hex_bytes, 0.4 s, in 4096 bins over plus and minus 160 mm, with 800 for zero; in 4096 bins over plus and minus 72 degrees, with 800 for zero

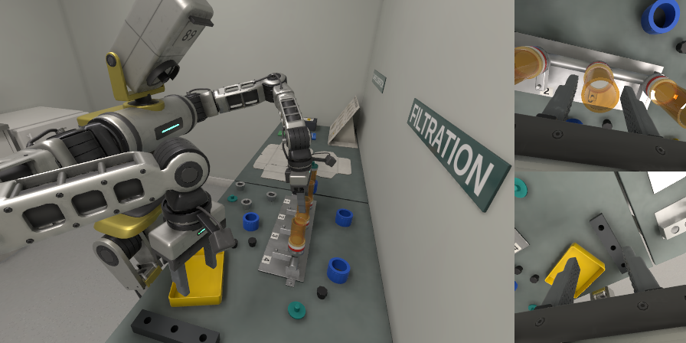R -99 350 287, 0 100 0, -54 0 -84, 55. L 148 431 615, 16 99 -5, -30 0 -95, 55. Base. Camera 594, 1 46 89, 100 -1 0

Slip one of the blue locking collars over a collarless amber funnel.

8008008008008008007FA8D378B56E80680E7D5809800800800
